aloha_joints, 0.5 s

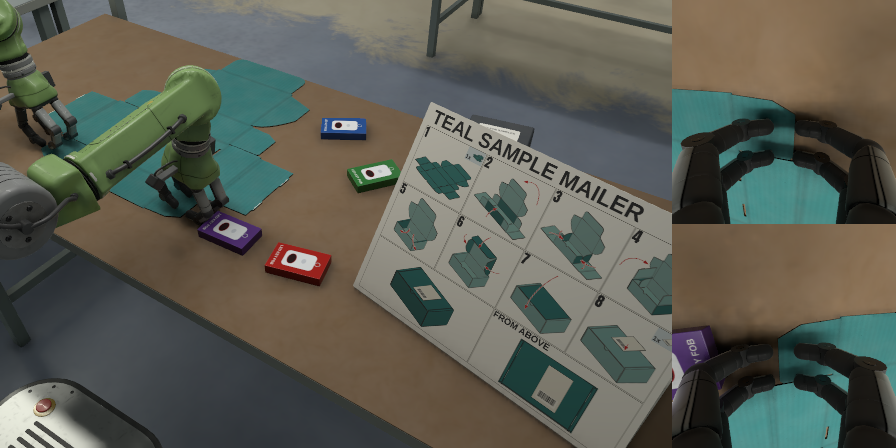R joints 6 -33 66 66 151 124 45, 416 -171 781, 1 23 -97, 2 97 23, 20, tips 18 -18 130, 18 18 130, -18 18 130, -18 -18 130. L joints 8 -30 65 64 58 -126 -52, 423 187 781, -1 -24 -97, 2 97 -24, 20, tips 18 18 130, 18 -18 131, -18 -18 131, -18 17 130. Torso joints 690. Base. Camera -156 -833 1494, 63 39 -67, 53 -85 0
[0.139, -0.523, 1.128, 1.126, 1.018, -2.202, -0.913, 0.16, 0.018, 0.018, 0.130, 0.018, -0.018, 0.131, -0.018, -0.018, 0.131, -0.018, 0.017, 0.130, 0.096, -0.585, 1.156, 1.155, 2.631, 2.157, 0.783, 0.15, 0.018, -0.018, 0.130, 0.018, 0.018, 0.130, -0.018, 0.018, 0.130, -0.018, -0.018, 0.130, 0.690, 0.000, 0.000, 0.000]

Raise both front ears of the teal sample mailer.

[0.123, -0.530, 1.134, 1.126, 1.022, -2.200, -0.897, 0.16, 0.018, 0.018, 0.130, 0.018, -0.018, 0.131, -0.018, -0.018, 0.131, -0.018, 0.018, 0.131, 0.066, -0.583, 1.148, 1.163, 2.641, 2.153, 0.817, 0.16, 0.018, -0.018, 0.131, 0.018, 0.018, 0.130, -0.018, 0.018, 0.130, -0.018, -0.019, 0.131, 0.689, 0.000, 0.000, 0.000]
